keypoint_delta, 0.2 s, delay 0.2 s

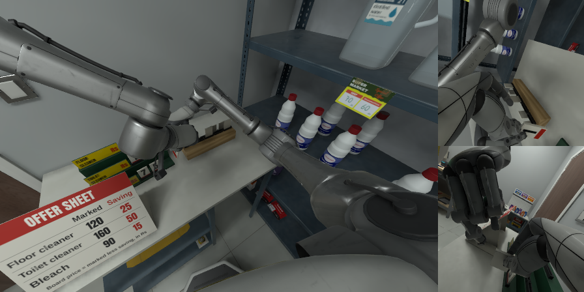R -171 452 432, -18 93 -31, -80 -33 -51, 0, tips 17 43 134, 18 58 135, 7 48 68, -11 46 60. L -127 410 384, -32 80 50, -87 -3 -50, 20, tips 14 -25 134, 16 -76 135, 7 -47 80, -11 -44 71. Base. Camera 657, 0 73 68, 100 0 0

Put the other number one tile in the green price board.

R500500501t503527487i505474486m500500500r500500500 L500529532469490472453502471t501495500i500505500m500500499r500500500 B500500500
